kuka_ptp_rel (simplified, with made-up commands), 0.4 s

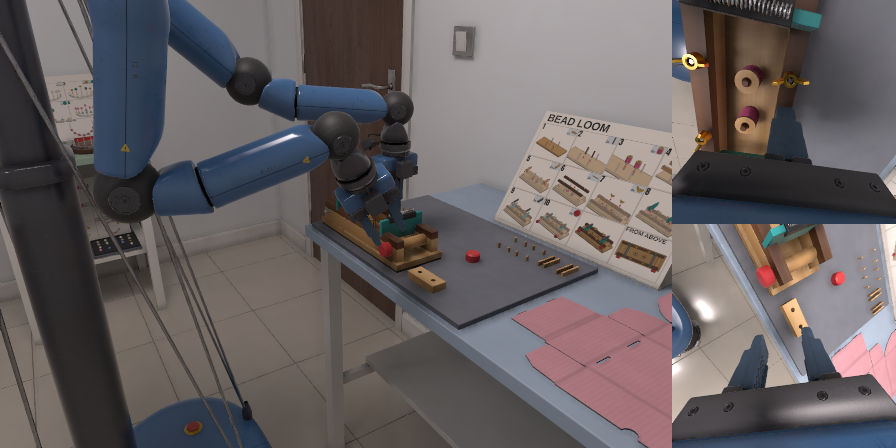R joints 16 -19 126 12 -79 89, 410 -265 140, 50 7 -86, 84 -27 47, 42. L joints -29 40 45 0 -85 -61, 577 -62 88, 0 0 -100, 100 0 0, 0. Torso joints 747. Base. Camera -96 -960 515, 46 80 -39, 86 -51 -2

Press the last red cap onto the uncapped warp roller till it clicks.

R: PTP_REL {A1 8.24, A2 10.11, A3 -7.57, A4 11.68, A5 -3.52, A6 -14.99}
L: PTP_REL {A1 0.01, A2 0.10, A3 -0.22, A4 0.01, A5 0.10, A6 -0.01}
L: GRIP(0.3)
